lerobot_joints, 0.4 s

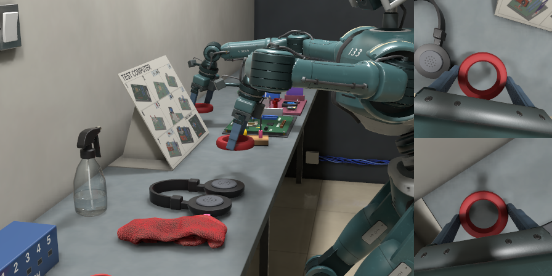R joints 92 59 -98 57 -93 70 -156, 576 -548 66, 26 -13 -96, -43 -90 1, 99. L joints 100 28 -97 117 79 -81 83, 418 48 101, 30 -5 -95, -15 -99 0, 99. Torso joints 330. Base. Camera 348 1564 510, 9 -96 -26, -100 -9 -1
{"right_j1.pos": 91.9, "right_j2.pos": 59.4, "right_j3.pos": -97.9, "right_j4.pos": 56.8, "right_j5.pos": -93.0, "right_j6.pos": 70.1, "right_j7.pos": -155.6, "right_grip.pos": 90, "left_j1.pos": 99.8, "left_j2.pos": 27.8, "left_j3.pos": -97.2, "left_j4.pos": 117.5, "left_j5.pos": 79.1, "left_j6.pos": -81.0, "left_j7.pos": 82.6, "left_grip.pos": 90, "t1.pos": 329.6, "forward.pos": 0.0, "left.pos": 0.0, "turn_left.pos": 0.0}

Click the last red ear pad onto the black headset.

{"right_j1.pos": 92.2, "right_j2.pos": 59.4, "right_j3.pos": -97.9, "right_j4.pos": 56.9, "right_j5.pos": -93.0, "right_j6.pos": 70.4, "right_j7.pos": -155.6, "right_grip.pos": 73, "left_j1.pos": 101.4, "left_j2.pos": 46.8, "left_j3.pos": -97.9, "left_j4.pos": 121.4, "left_j5.pos": 80.9, "left_j6.pos": -79.5, "left_j7.pos": 67.3, "left_grip.pos": 73, "t1.pos": 329.1, "forward.pos": 0.0, "left.pos": 0.0, "turn_left.pos": 0.0}
